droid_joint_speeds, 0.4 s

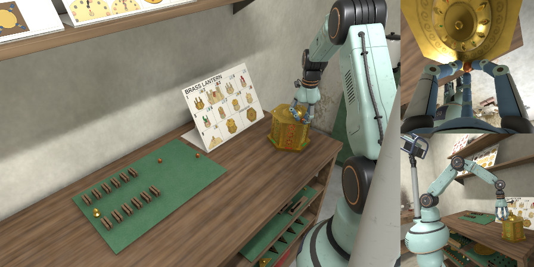R joints 48 39 89 5 49 101, 366 -421 966, 0 -1 -100, -89 -46 0, 21, tips 0 -19 146, 16 9 146, -17 9 147. Torso joints 312. Base. Camera -62 533 1587, 61 -55 -57, -69 -72 -5

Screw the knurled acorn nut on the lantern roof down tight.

[0.00, 0.01, -0.02, 0.00, 0.03, -2.05, 0.84, 0.000, -0.003, 0.000, 0.000, 0.000, 0.000, 0.000, 0.000, 0.000, 0.000, 0.000, 0.000, 0.000]
